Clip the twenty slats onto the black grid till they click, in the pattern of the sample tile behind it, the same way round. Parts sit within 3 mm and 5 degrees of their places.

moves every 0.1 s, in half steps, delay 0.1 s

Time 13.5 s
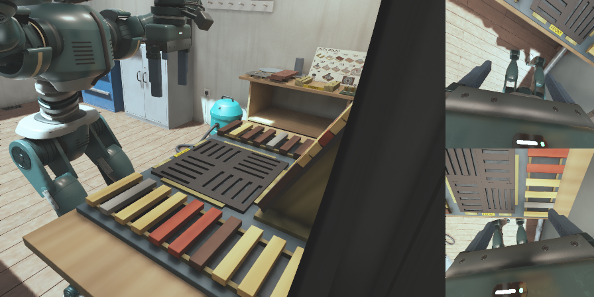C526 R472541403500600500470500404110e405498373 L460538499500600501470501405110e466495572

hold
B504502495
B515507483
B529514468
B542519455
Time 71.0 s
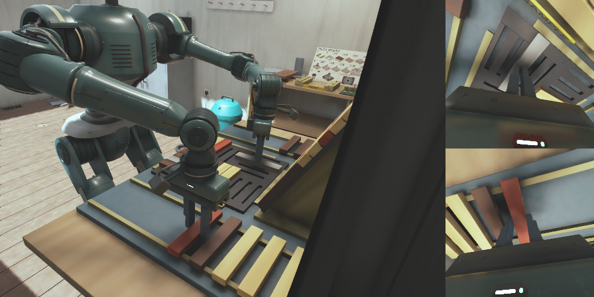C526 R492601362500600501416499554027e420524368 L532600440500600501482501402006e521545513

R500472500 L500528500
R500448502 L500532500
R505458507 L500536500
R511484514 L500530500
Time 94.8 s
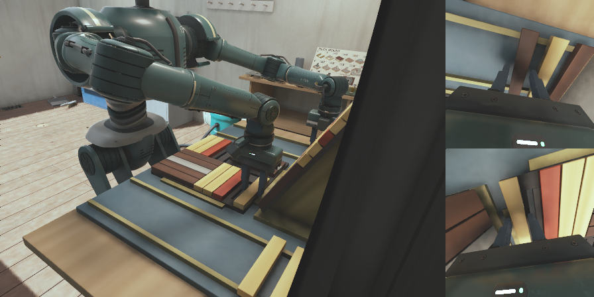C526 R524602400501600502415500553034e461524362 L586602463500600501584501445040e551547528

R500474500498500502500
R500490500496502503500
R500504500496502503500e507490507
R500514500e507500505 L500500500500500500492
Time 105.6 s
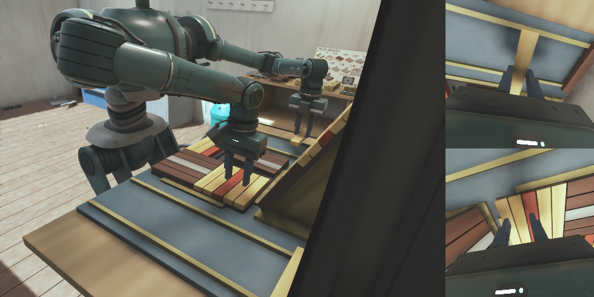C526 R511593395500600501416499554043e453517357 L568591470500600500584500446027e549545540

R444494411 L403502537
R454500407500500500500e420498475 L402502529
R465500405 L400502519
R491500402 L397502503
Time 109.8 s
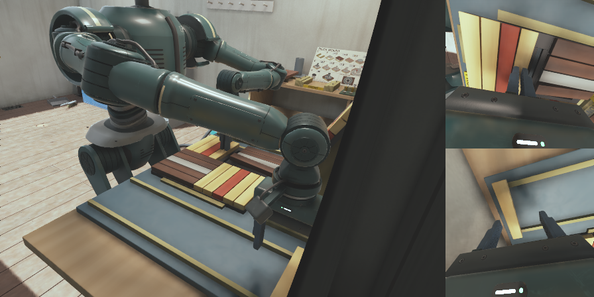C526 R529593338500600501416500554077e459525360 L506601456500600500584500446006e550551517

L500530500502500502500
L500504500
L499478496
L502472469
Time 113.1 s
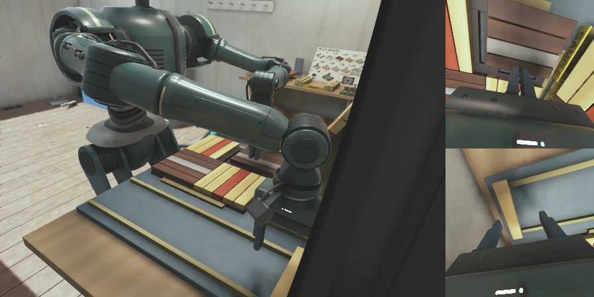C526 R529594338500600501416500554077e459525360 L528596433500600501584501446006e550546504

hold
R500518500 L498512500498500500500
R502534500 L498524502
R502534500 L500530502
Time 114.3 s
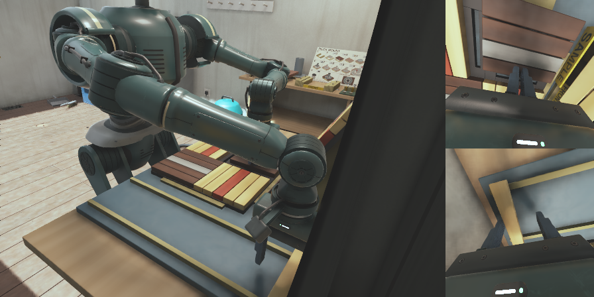C526 R529601337500600501416499554061e460529361 L528601433500600501584501446006e549548505

R498496500500500498464 L507470513500500500540
R500498500500500500500 L515480526500500500540
L523482536500500500540
L526484542500500500540
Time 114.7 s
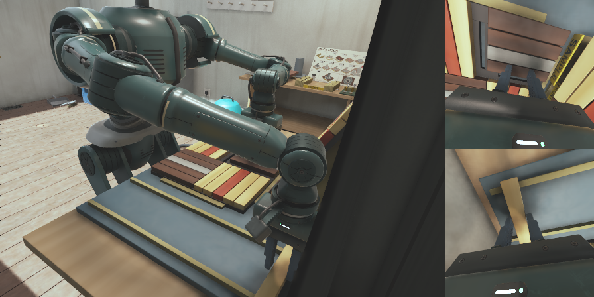C526 R529601337500600501416499554028e460529361 L530595438500600501584500446037e551545508

L526488542500500500535
L529494543
R500502500500500500492 L529496543
L529498543
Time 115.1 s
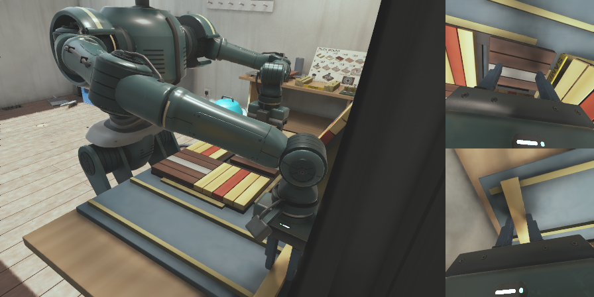C526 R529601337500600501416499554027e460529361 L536592447500600501584500446073e552543518

R500496500 L529500543
R500472500 L531500543
R498448502 L533500543
R488454510 L532500541
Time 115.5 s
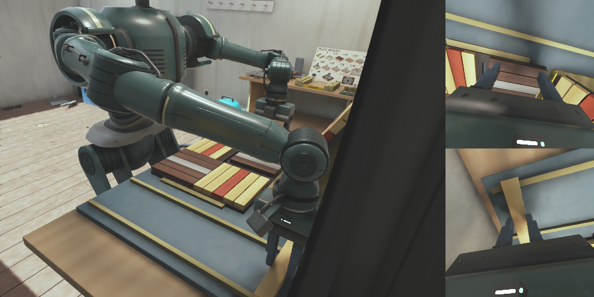C526 R529597338500600501416499554027e460528361 L543592457500600501584501446077e552542529

R473474519 L532500539
R452486536 L536500538
R432488550 L538500538
R420492560e414472466 L541500533
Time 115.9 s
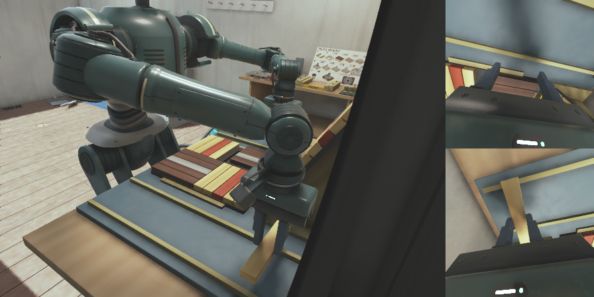C526 R522591343500600500416500554027e451522355 L550592465500600501584501446077e551540538

R417496565 L544500526
R416500569 L548500519
R418500571 L549500511
R420500572 L551500502
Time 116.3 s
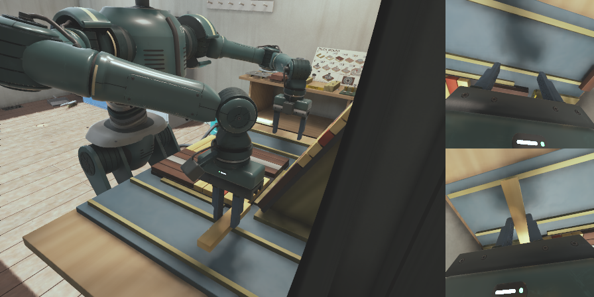C526 R503590358500600500416500554027e432518349 L560592471500600501584501446077e549539544

R424500574 L552498496
R430502581e461496497 L551498488
R439502587e478492500 L548500485
R457500594 L548502483
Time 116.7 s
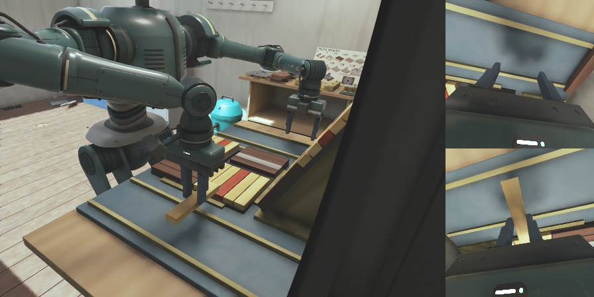C526 R487590375500600500416500554027e420517347 L571592469500600501584501446077e550539541

R474500601 L547502479
R498500604 L546500477
R516502605500500500500 L546500477
R530500602 L546500477
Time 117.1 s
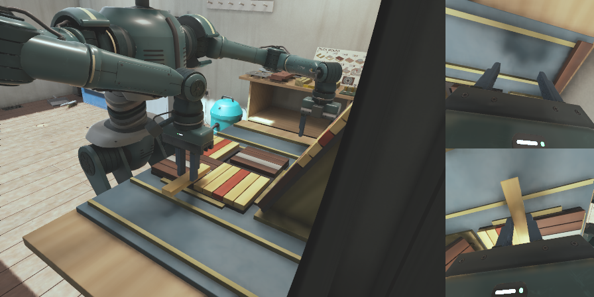C526 R483590396500600500416500554027e426516348 L581592465500600501584501446077e552539534

R540500600e611492536 L546502475
R547500597e613492550 L546502473
R551500596 L544502473
R553500594 L544504475
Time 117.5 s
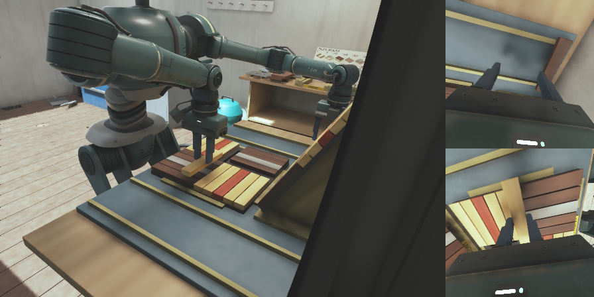C526 R492590418500600500416500554027e450514356 L592592459500600501584501446077e553538524

R554500591 L544506475500500500500
R556502591 L539508478
R556506589 L531508482
R548510578 L520508488
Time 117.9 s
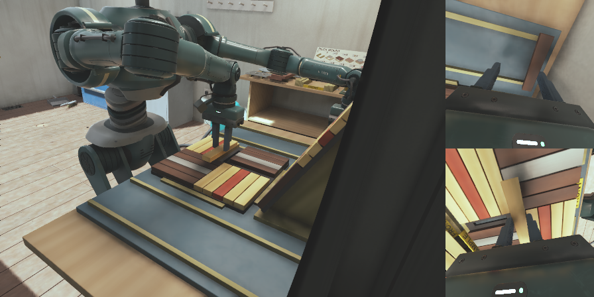C526 R504591439500600500416500554027e470516371 L601594454499600502584502446077e553537512

R538516562e547512562 L511506492
R526516542e528504541 L506502497
R515512524e517508527
R508506509
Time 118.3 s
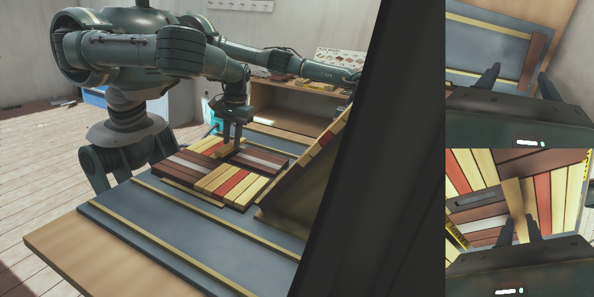C526 R511594451500600500416500554027e481518384 L603595453500600502584501446077e552537507

hold
hold
hold
R502504500 L502504500
R504508497500498500500 L504510497498500500500
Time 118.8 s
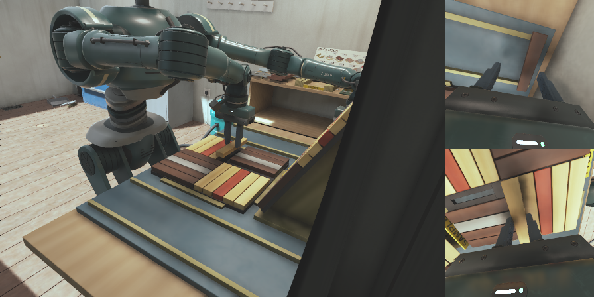C526 R512594452500600501416500554027e482519385 L603595453500600502584501446077e552537507

R502518498 L502520498
R502522498 L500524500
R500520500 L500524500
R500514500 L500522500
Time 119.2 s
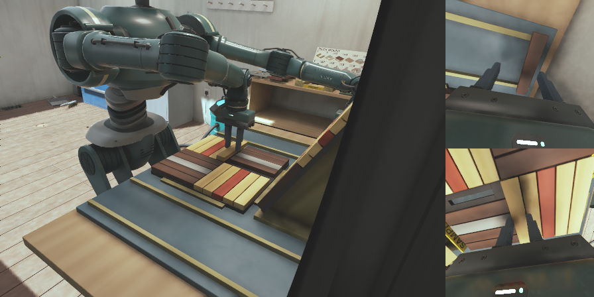C526 R512598451500600501415500553027e482521385 L603598453500600501584501446077e552538506

R500510500 L500514500
R500506500500500500510 L500506500
R500502500500500500507
hold
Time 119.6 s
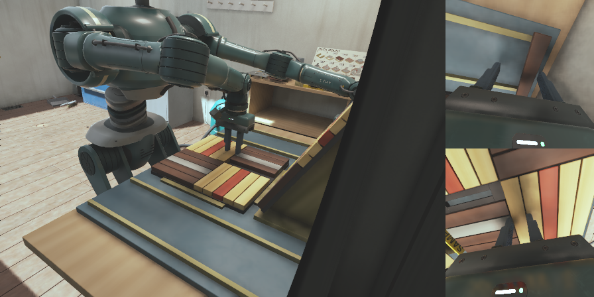C526 R512600451500600501415500553032e482523385 L603601453500600501584501446077e551540506

hold
R500498500 L500500500500500500460
R500488500 L500500500500500500460
R500478500500500500474 L500500500500500500460
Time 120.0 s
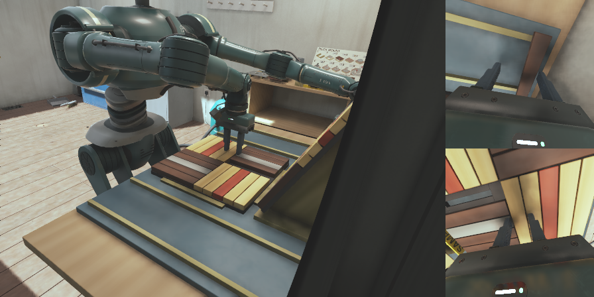C526 R512600451500600501415500553034e482523385 L603602453500600501584501446071e551540506

R500482502 L500500500500500500460
R500492502498502502500 L500500500500500500467
R500504500
R500514500500500500500
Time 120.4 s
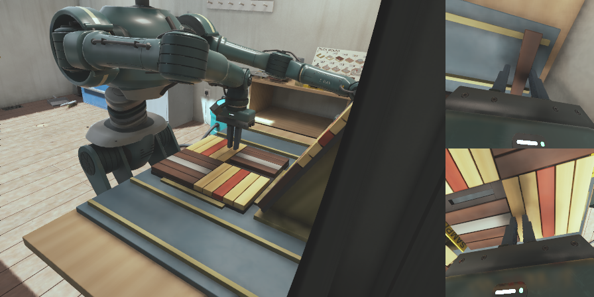C526 R512597451500600500416500554007e482521386 L603601453500600501584501446035e551540506

R500522500
R500526500
R500528500 L500500502500500500492
R500530500
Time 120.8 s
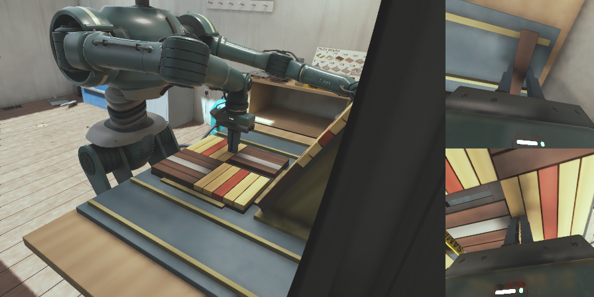C526 R512600451500600500416500554006e482523386 L603601453500600501584501446027e551540506

R500532500 L502502500
R498528500 L502498500
R498502500 L502474500
R498474498500500502540 L500448500500502500500
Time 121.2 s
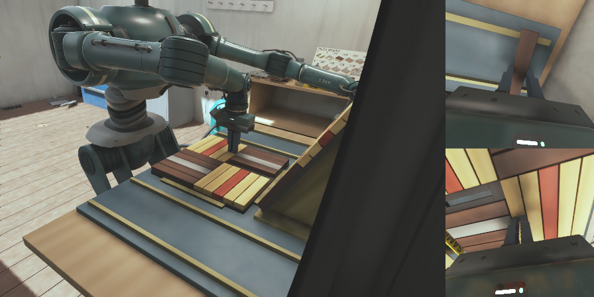C526 R512600451500600500416500554006e482523386 L603601453500600501584500446027e551540506

R492460489500500500540 L489450506500516500500
R481464475500500498540 L472468515500530500500
R467474453500500500540 L449484530500536500500
R455480433500500500536 L429490542500538500500
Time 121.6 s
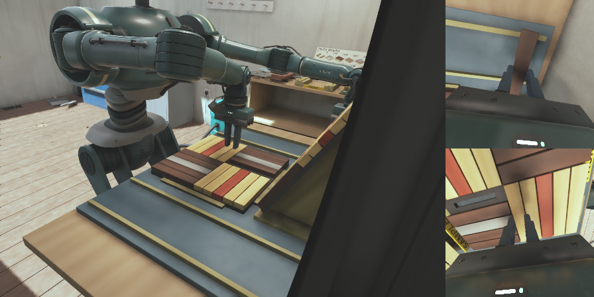C526 R510594449500600500416500554024e480519383 L600592454500600501577500436027e553536512

R445484423 L413494547500538502500
R441484418e428478430 L407496548502538502500
R441480418e417476430 L405500545502538502500
R441474418e408480434 L402502539500536502500
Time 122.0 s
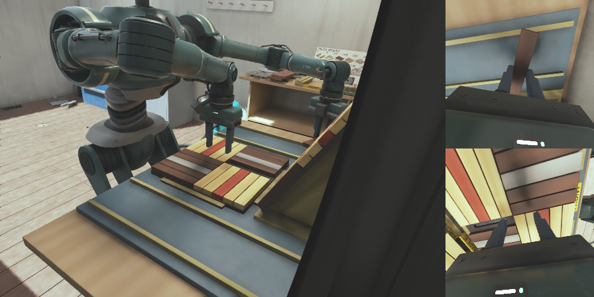C526 R499590433500600500416500554059e467515367 L583591464501600501556501417027e552537532

R441474416e399484438 L399500525500536502500
R441474416e392486447 L398500509500538502500
R441474418 L402502480500538502500
R441474418 L408502455500538500500
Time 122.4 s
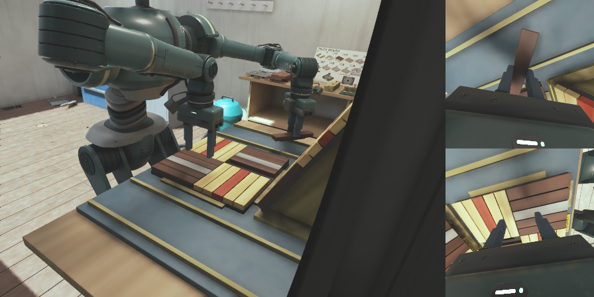C526 R486585414500600500416500554060e445511354 L561590469500600501531501405027e550538543

R441474416500500500500 L416500435500538500500
R441474416 L426500424500538502500
R441474418 L435500417500536502500
R441474418 L439500414500536500500
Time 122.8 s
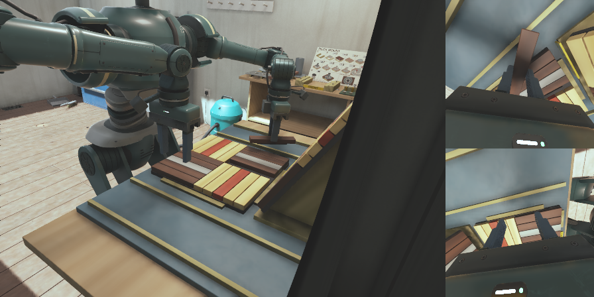C526 R474579396501600501416500554060e416513347 L543591457500600501502501400027e552540530

R441474416 L440502412500538500500
R441474418 L443504413500538500500
R450478428 L451508424498536500500
R458482443 L460514440498536500500
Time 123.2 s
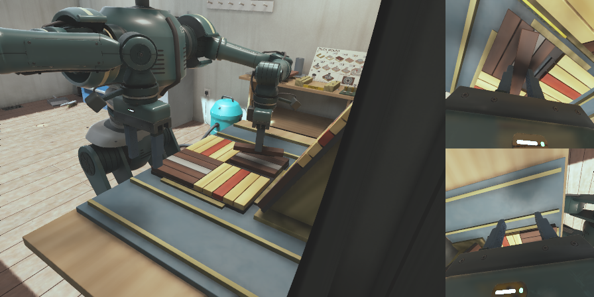C526 R461573378501600501416500554060e390519351 L530591438500600502474502403027e551541508

R472488461 L474518460498538500500
R485492476 L485520476500536500500
R494496489500500500500 L494512489500522500500
L499504496
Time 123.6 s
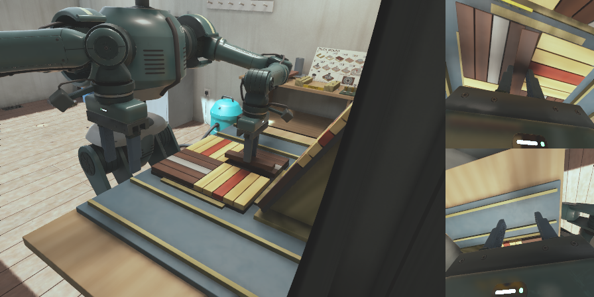C526 R454570369501600500416500554060e381523354 L524595428501600501448502414027e549542497

L500500500
hold
L500502500
L502516500
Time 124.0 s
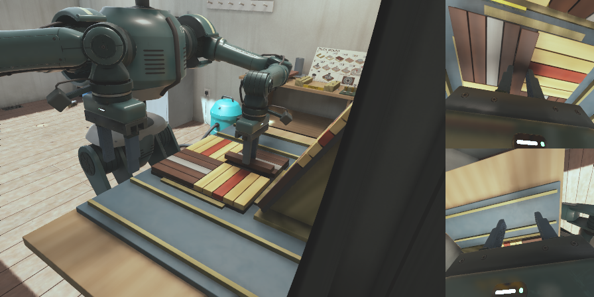C526 R454570368501600501416500554060e380523355 L523595427501600501446501416027e548542497

L502528500
L502526500498500500500
L502516498
L500510500
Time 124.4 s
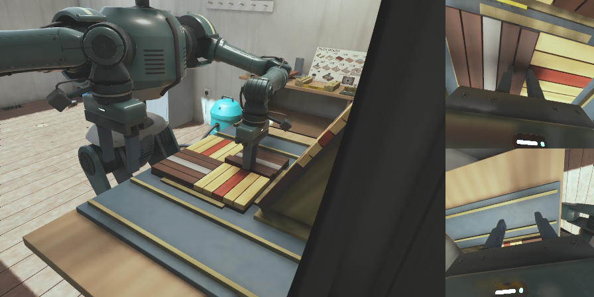C526 R454570368501600501416500554060e380523355 L524600427500600501446501416027e548544497

L500508500500500498510
L500506500500500500507
hold
hold
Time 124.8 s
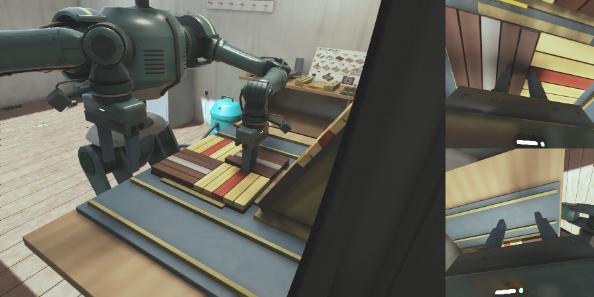C526 R454570368501600501416500554060e380523355 L524601427500600501445501416034e548545497

L500500500
L500490500
L500478500500500500473
L500480500
hold
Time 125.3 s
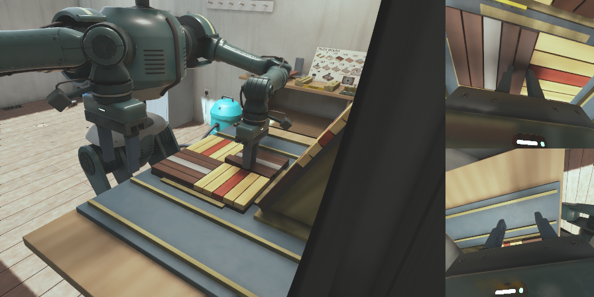C526 R454570368501600501416500554060e380523355 L524598427500600501446501416027e548544497

L500504500
L500512500
L500520500
L500526500
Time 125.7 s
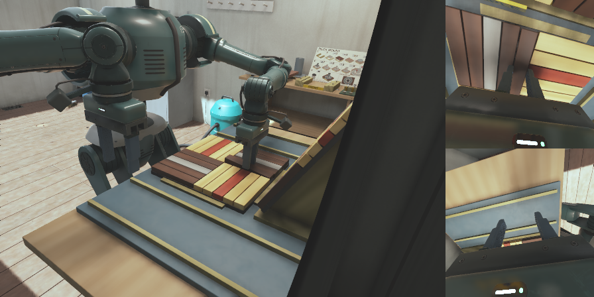C526 R454570368501600501416500554060e380523355 L524599427500600501446501416027e548544497

L500534500
L500540500
L500536500
L498530500
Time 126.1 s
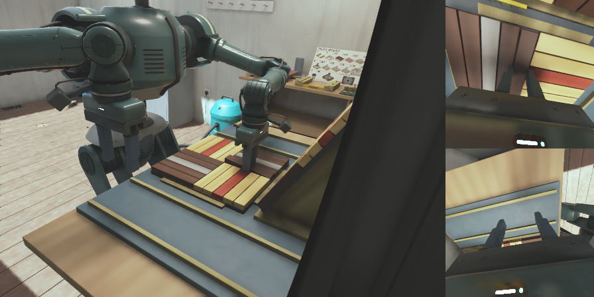C526 R454570369501600500416501554060e380523355 L524601427501600500445501416027e548545497

L498504502
L498474502500498500533
L492456510
L484450521500500500500
